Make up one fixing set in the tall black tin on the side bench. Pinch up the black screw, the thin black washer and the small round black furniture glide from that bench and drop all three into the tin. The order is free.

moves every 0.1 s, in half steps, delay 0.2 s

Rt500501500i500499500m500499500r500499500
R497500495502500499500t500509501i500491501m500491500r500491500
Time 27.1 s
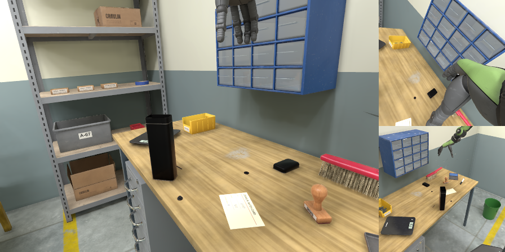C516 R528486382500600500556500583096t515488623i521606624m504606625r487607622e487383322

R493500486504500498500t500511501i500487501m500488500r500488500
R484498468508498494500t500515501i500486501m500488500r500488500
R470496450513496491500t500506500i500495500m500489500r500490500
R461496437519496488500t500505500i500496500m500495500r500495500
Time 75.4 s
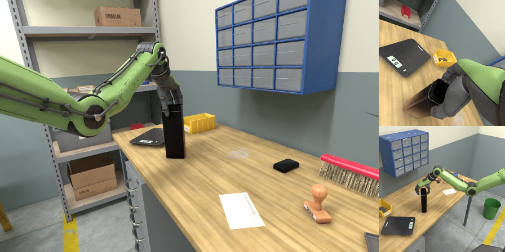C516 R482538446510599498525500597055t515512624i521583626m504581625r488582622e442521366

Rt500504500i500495500m500495500r500495500
Rt500504500i500495500m500495500r500495500
Rt500504500i500495500m500495500r500495500
Rt500499500i500494500m500495500r500495500
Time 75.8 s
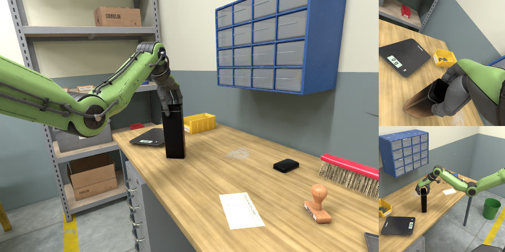C516 R482538446510599498525500597044t515516624i521576626m504575625r488575622e442521366

Ri500494500m500501500r500501500
Ri500494500
Rt500506499i500499499m500499499r500499500
Rt500512499i500497499m500496500r500498500
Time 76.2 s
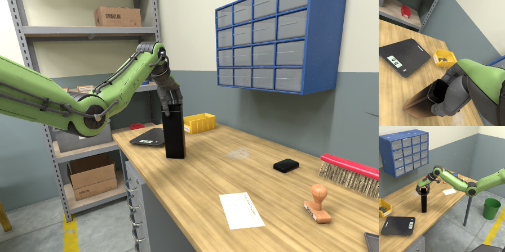C516 R482538446510599498525500597040t516515625i521570626m504571625r488571622e442521366

Rt501517497i500494498m500494499
Ri500491498r500497499
Rt500516498i500490498m500494499
hold
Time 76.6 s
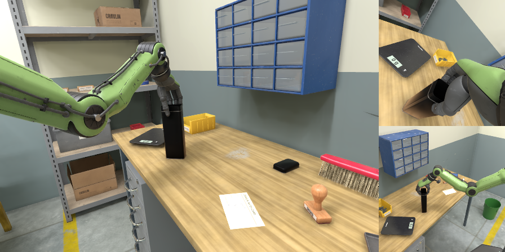C516 R482538446510599498525500597038t516517624i521570625m504571625r488572622e442521366

hold
Rt500516497r500498500
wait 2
R499494498
R499490494
R497484486
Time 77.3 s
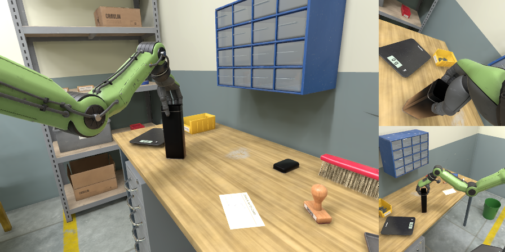C516 R482538446510599497525500597037t516517625i521570626m504570626r487571622e442520366

R495484473
R494486456500502500500
R491492442500504500500
R488496432500506500500
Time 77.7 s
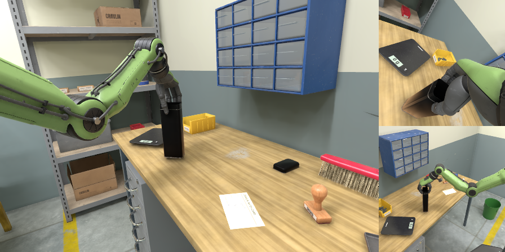C516 R482535441510599497525500597037t516517625i521570626m504571626r487571622e442524364

R488496428498506501500
R490498427498508501500
R489500429498508501500
R489502434500508500500
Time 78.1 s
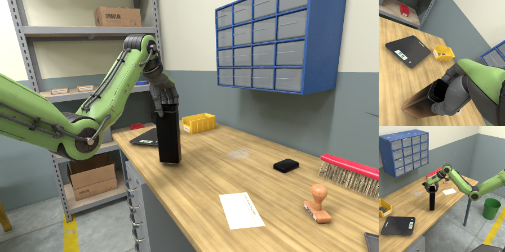C516 R479534428510599497529500596037t516517625i521570626m504571626r487571622e440531359

R492502439500508500500
R494504447498508501500
R494504456498506501500
R495510469498504501500
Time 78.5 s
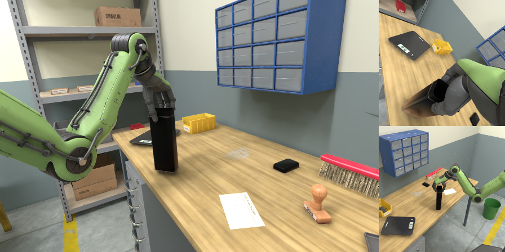C516 R477535413510599497536500593037t516517625i521570626m504571626r487571622e438539349

R496514479500504500500
R499514489
R500508496
R500504500498500501500
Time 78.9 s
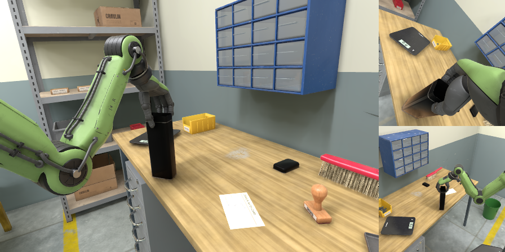C516 R476537408510599496538500592037t516517625i521570626m504571626r487571622e438542346

Rt499516497i499491498m500494498
hold
hold
Rt500508499i500495499m500497499r500499500
Rt501500500i501500500m501500500r500501500
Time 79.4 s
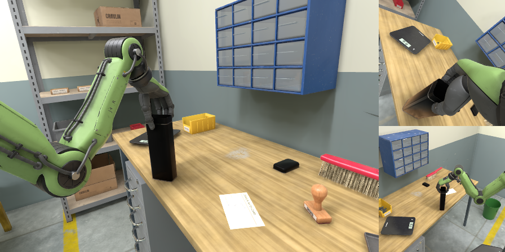C516 R476538408509599496538500592039t516516625i521570626m504571626r487571622e437542345

Rt500499500i501502500m500502500r500502500
Rt500498500i500503500m500503500r500503500
Rt500497500i500504500m500504500r500504500
Rt500493500i500509500m500509500r500509500
Rt499488500i500515500m500515500r500515500
R500500500t499492500
hold
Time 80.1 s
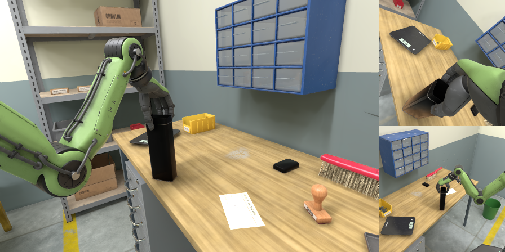C516 R476538408509599496538500592052t516511625i521578626m504578626r487579622e437542345

hold
Rt500501500
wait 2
R500492500
R500482500
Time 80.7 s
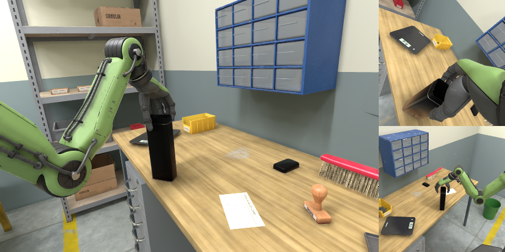C516 R476538408509599496538500592067t515505625i521588626m504588626r487589622e437542345

R500466500
R500452500
R500434500507502496500
R499424498516504492500
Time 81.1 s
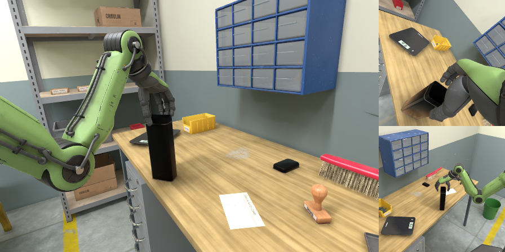C516 R476533408509599496538500592067t515506625i521588626m504588626r487589622e439541347

R498426496520504490500
R498438496519504493500
R499456498515504495500
R499472498509502496500
